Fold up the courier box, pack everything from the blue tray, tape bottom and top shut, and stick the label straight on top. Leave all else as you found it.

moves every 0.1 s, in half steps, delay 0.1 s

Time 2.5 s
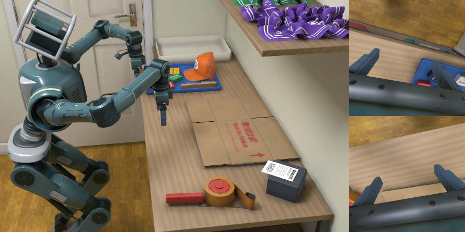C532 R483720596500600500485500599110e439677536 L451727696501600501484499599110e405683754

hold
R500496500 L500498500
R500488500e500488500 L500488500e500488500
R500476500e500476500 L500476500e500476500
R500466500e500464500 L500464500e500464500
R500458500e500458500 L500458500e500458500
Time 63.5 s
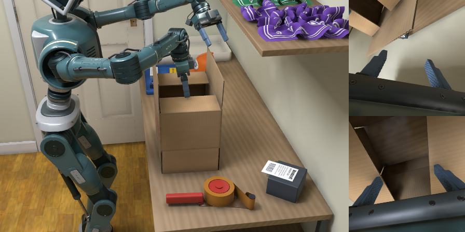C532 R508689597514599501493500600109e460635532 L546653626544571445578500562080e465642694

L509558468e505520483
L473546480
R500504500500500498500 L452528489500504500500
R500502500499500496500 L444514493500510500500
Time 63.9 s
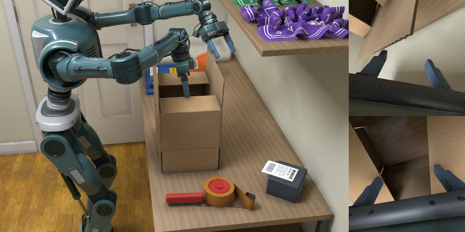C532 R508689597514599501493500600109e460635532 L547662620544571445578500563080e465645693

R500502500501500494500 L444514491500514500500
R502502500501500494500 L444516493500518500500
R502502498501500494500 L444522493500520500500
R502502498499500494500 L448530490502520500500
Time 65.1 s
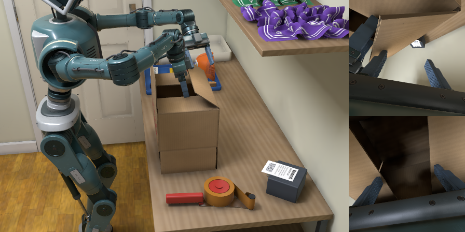C532 R507689597522598502493499600109e459635529 L525672616531570436590501544080e463655709

R474426500497492517500e495466509 L486516516500496502500
R474424500497492517500e496464513 L486520514501498504500e493502521
R475424494499496516500e494466511 L485534506499502508500
R474422490499498516500 L484550501498506512500
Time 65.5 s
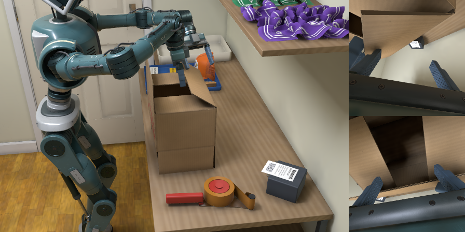C532 R502674597511599501488500599109e457628531 L523674619531570435588504546104e462656713

R472424486498500514500 L485562496498508514500
R467430485498500512500 L491564497498508512500
R454442479499500508500 L493566495498510512500
R446454476 L495564495500508510500
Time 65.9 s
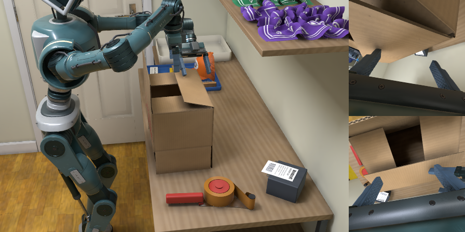C532 R496660594502600500488500599109e456624532 L520684619522570432589513543104e462662713

R463476482 L497544496501504506500
R487492494 L500532502504502501500
hold
hold
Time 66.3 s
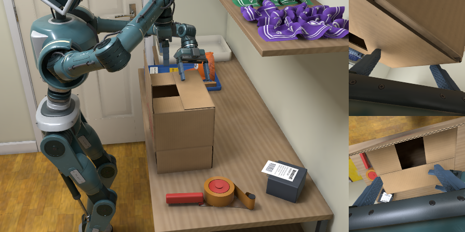C532 R488654591500600500488500599109e452622528 L519689618515568429590521539105e461667711

hold
hold
R506502499
hold
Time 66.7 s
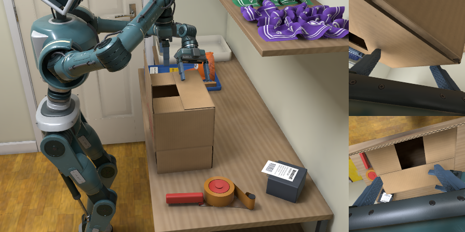C532 R488654591500600500488500599109e452622528 L519689618515568428590522539105e461667711

R506502499
hold
R504502499
hold
R479502497500500500460
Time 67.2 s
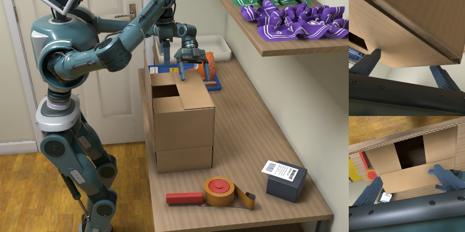C532 R489654591500600500488500599109e452623529 L519689618515568428590522539105e461667711

R441502495500500500460e474496476
R410502494500500500460e464496465
R402504493500500502460e462498466
R424526494500500502460
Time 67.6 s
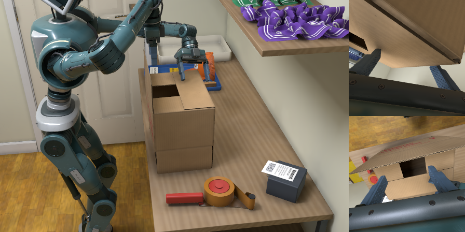C532 R473654590501600500488500599078e446622522 L519689618515568428590522539105e461667711

R465558497500500502460
R508566501500500502467
R545542505
R564518508
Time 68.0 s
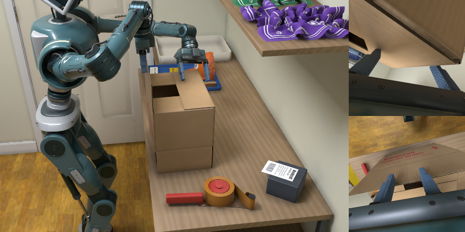C532 R471665590500600500488500599042e446626520 L519689618514568428590522539105e461667711

R570514507
R568522507
R566530506
R562538506e521506519
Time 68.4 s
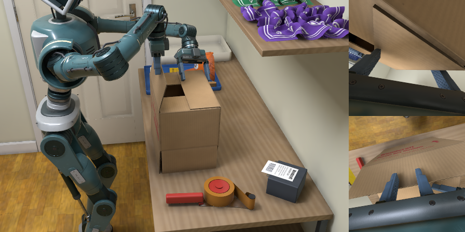C532 R482668591499600500487500599036e451628524 L520689618515568429590521539105e461667711

R556546505500502498500
R547554505
R539562502
R529568502
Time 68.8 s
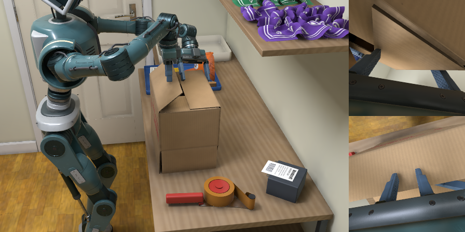C532 R493678593500600500488500599036e456631527 L519689618515568428590521539105e461667711

R516574499
R508562499
hold
R502512498
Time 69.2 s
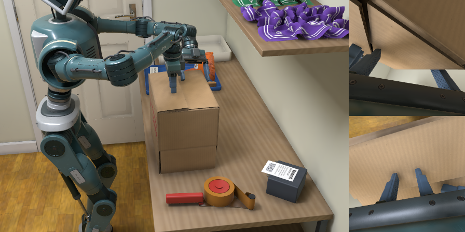C532 R495688593501600500488500599036e457635527 L519689618515568428590522539105e461667711

hold
hold
L504508501514502488460
L504488497519502481460
L503472495521500478460
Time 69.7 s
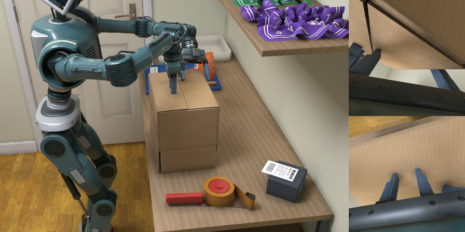C532 R495689593500600500488500599036e457635527 L519688618517570431590517539096e462664711

L497462492517500479462
L463468486512504484500e500466510
L430488483506506489500e494480525
L412504482503506493500
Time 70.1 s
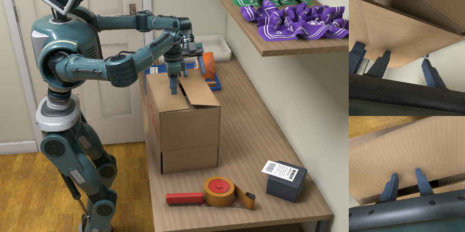C532 R495689593500600500488500599036e457635527 L515682616524574437592503539058e462658713

L414508481503506495500
L445516486
L479530493
L498538498
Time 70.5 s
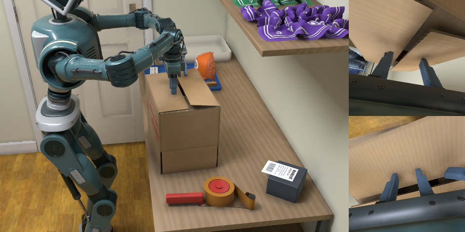C532 R495689593500600500488500599036e457636527 L501683613525574438593499537056e461658716

L500536500
L500530500500500502500
hold
hold
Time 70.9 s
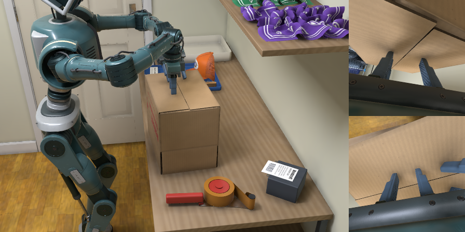C532 R495689593500600500488500599036e457636527 L500686613526573437593498537056e460660717

R506462477500498500529e484484486
R510428450502496498500e467476473
R515438417502502489500e447490450
R517476392501510482500
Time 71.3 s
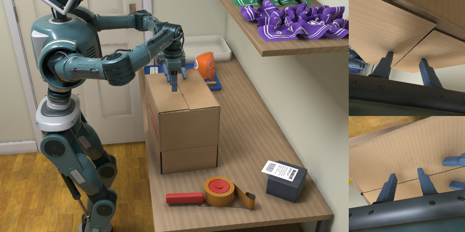C532 R496681588501600500487500599048e454633525 L500686613526572436593498537056e460660717

R521498375501514478500
R522502371501514478500
R522504371499514478500
R522504373499514478500
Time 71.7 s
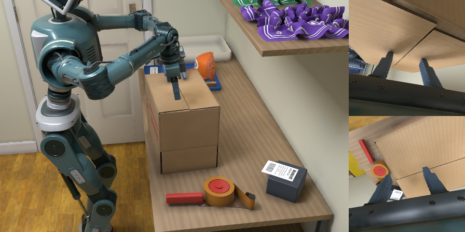C532 R500678560518598500496500600065e435641508 L500686613526572436593498537056e460660717

R522504373501514478500
R521508375501514478500
R517528390499512482500
R514552411498510486500
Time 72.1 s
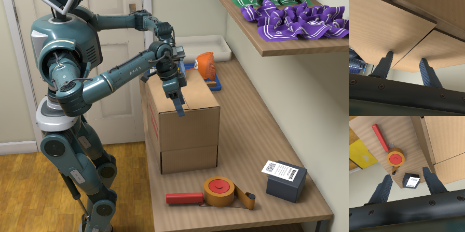C532 R504679537531595499505500600065e423647502 L500686613526572436593498537056e460660717

R508586438
R504612459500502498500
R501624469
R500626472
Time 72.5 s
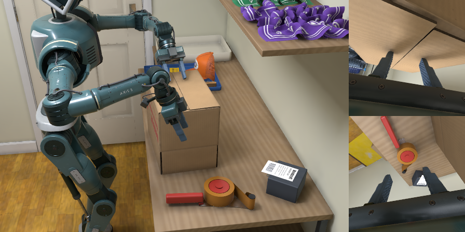C532 R505695523537593497509500600065e414652500 L500686613526572436593498537056e460660717

R500626472
R500618474
R501576484
R501528494
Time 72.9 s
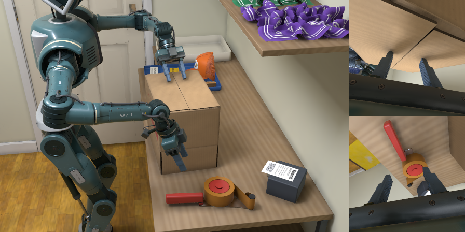C532 R504723517537593497509500600065e413654500 L500686613526572436593498537056e460660717

R502502500
R502500500
R506508499
R519542493500492500500
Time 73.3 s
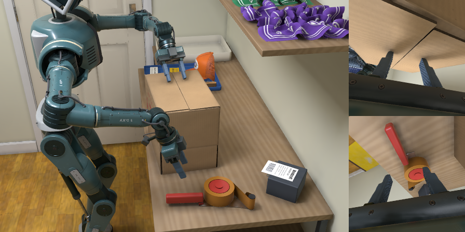C532 R504724516537593497509500600065e413654500 L500686613526572436593498537056e460660717

R535580488500486500500
R540600486500482500500
R541598487500484500500
R533582489500490500500
